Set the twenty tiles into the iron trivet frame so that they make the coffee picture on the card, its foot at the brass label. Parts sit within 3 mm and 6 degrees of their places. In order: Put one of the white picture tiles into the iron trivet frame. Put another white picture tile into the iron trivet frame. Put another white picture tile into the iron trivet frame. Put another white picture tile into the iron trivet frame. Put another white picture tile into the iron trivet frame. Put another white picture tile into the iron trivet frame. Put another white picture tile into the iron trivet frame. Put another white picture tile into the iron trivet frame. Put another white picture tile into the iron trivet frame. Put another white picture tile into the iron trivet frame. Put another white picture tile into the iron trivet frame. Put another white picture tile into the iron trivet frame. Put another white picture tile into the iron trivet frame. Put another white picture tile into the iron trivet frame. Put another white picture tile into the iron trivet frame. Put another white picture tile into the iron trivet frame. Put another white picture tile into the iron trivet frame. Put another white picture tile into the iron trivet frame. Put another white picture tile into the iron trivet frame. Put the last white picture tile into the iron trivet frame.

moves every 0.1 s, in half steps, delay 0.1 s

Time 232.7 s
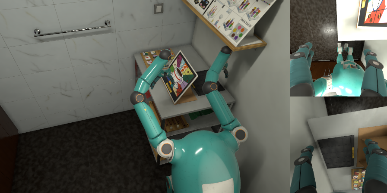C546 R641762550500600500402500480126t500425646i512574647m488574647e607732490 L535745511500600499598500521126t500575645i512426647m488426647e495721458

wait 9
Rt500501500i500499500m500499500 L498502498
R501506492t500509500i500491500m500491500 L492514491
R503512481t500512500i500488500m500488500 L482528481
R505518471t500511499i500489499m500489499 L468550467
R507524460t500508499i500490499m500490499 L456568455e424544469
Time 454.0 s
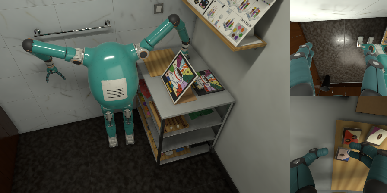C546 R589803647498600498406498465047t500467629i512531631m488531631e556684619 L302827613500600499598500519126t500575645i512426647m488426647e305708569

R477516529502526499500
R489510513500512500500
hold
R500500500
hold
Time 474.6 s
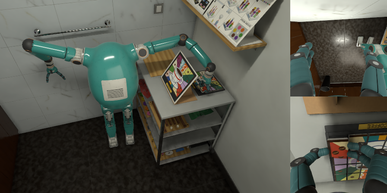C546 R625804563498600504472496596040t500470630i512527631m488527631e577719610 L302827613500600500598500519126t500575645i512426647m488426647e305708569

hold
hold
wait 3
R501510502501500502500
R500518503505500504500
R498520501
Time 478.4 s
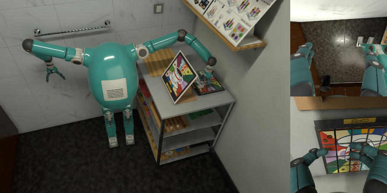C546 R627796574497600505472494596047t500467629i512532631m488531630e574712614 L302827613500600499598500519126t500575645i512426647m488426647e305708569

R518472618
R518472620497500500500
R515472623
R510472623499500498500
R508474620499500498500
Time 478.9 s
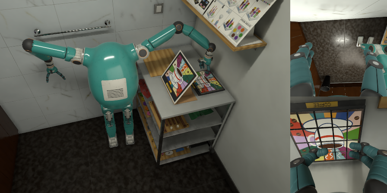C546 R631789603497600503472496596047t500467629i512532631m488531630e567699620 L302827613500600499598500519126t500575645i512426647m488426647e305708569

R506474621497500500500
R502474622
R497474623499500498500
R496474614
R495478600499502498500
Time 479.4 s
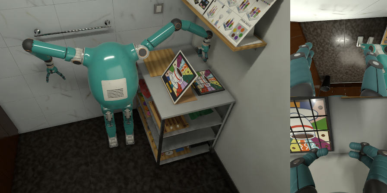C546 R631782639499600500471500596047t500467629i512532631m488531630e563697626 L302827613500600499598500519126t500575645i512426647m488426647e305708569

R495484575
R496490550500500500500
R499494526
R500498510
hold
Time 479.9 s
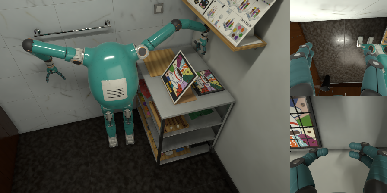C546 R630778654499600499472501596047t500467629i512532631m488531630e563699629 L302827613500600499598500519126t500575645i512426647m488426647e305708569

hold
hold
hold
hold
hold
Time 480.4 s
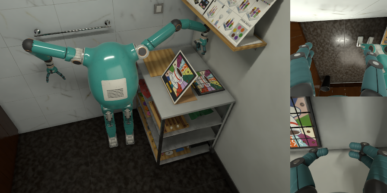C546 R630778654499600499472500596047t500467629i512532631m488531630e563700629 L302827613500600500598500519126t500575645i512426647m488426647e305708569

hold
hold
hold
hold
hold
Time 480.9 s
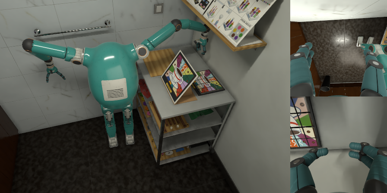C546 R630778654499600499472500596047t500467629i512532631m488531630e563700629 L302827613500600500598500519126t500575645i512426647m488426647e305708569

done
